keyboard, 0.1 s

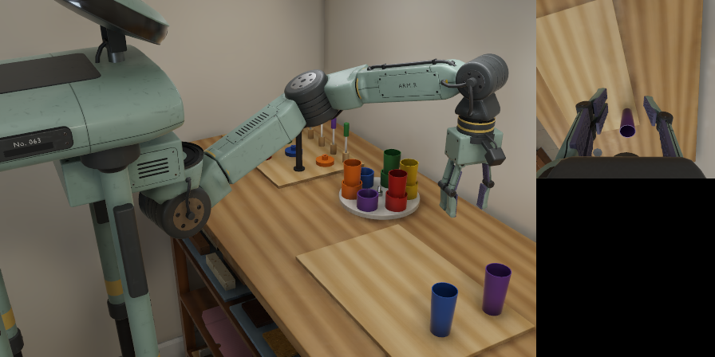R 355 573 1002, 0 100 0, 98 0 22, 58. Base. Camera 747, -2 45 89, 100 3 0

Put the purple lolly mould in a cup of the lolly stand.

> d5 f1 s23
